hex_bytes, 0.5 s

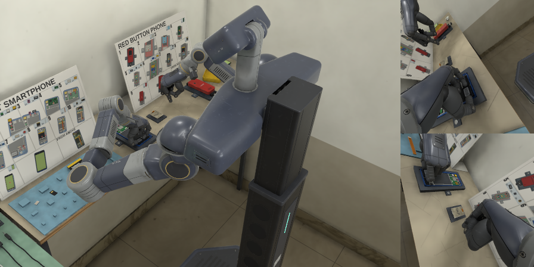R -85 1001 1402, 0 100 0, -100 0 -4, 0, tips 21 44 80, 17 47 124, 6 44 74, -10 40 66, -22 39 60. L -193 1061 1206, -3 100 -6, -59 -7 -80, 15, tips 17 -26 107, 18 -67 108, 7 -45 65, -10 -41 58, -21 -41 52. Base. Camera 1078, 2 64 77, 100 -4 0

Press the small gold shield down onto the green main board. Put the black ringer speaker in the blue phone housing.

800800800800800800FFF8008008008008008008008008008008008008008008008057FF8217FF80181DFFF7FA80F80D7FD7EE809800800800800800800800800800800800800
